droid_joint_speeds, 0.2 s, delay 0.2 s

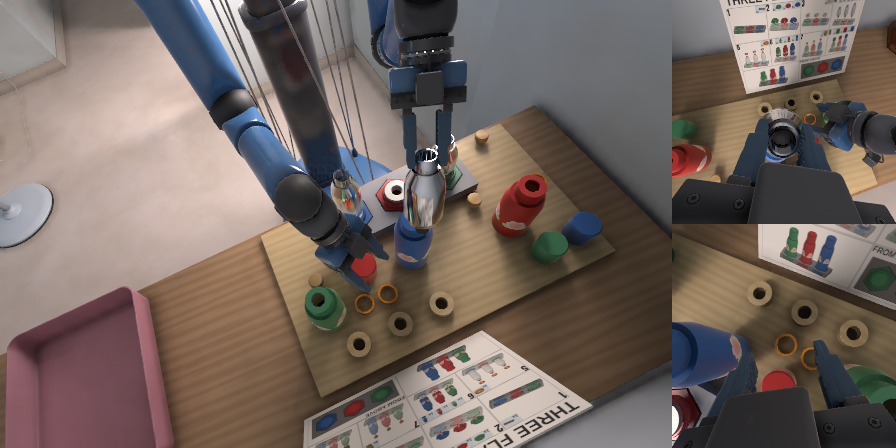R joints -8 14 94 14 -79 -25, 612 -85 169, 44 30 -85, 56 -83 0, 62. L joints -18 23 125 5 -108 -4, 570 40 396, 59 -27 -76, -42 -91 0, 33. Torso joints 775. Base. Camera 824 -145 829, -45 5 -89, 40 90 -15

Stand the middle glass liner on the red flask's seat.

[-0.11, 0.30, -1.02, -0.15, 0.51, 0.12, 0.34, -0.12, -0.63, 0.35, -0.13, -0.08, 0.05, 0.69, 0.000, 0.000, 0.000, 0.00]
